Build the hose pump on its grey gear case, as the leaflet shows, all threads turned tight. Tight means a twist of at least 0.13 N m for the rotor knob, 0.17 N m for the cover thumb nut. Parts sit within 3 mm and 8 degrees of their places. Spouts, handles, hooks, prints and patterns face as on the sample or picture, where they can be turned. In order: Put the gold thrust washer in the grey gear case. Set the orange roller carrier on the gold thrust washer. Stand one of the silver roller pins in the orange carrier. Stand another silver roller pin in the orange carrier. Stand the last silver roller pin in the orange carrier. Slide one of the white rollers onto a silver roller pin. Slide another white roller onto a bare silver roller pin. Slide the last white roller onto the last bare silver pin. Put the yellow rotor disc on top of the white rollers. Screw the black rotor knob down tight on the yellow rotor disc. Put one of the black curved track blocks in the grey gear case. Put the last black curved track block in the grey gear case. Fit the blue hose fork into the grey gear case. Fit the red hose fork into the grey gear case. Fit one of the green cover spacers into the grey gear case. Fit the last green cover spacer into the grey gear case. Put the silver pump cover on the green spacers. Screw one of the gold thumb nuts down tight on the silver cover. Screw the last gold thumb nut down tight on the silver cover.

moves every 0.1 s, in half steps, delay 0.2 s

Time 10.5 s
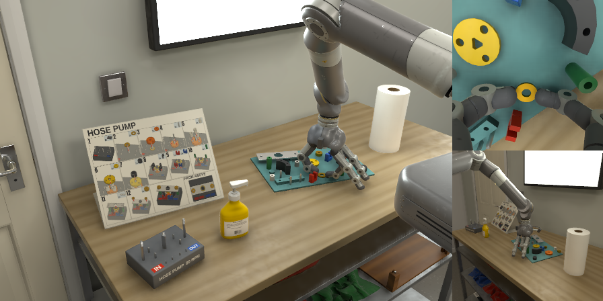C528 R573676542500600500587500452021t500475658i530624657m500519660r470624657e553540473

Rt500502498i500496504m500495497r500496504
Rt500504497i500493506m500493495r500493506
Ri500493506m500493496r500493506
Rt500506498i500492506m500492497r500492506
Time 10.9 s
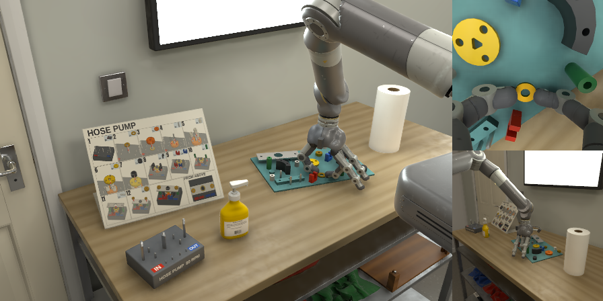C528 R573676542500600500587500452018t500476658i530623659m500517660r470623659e553540473

Ri500492506r500492506
Ri500492506r500492506
Ri500492505m500492496r500492505
Ri500492505r500492505
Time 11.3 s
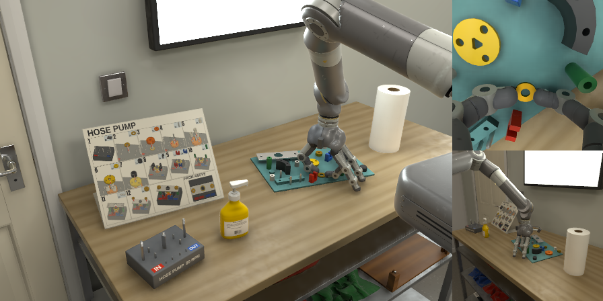C528 R573676542500600500587500452018t500476658i530613666m500517660r470613666e553540473

R500494500i500492505r500492505
R500480500i500492505r500492505
R500462500502498501500i500493504r500493504
R500448500
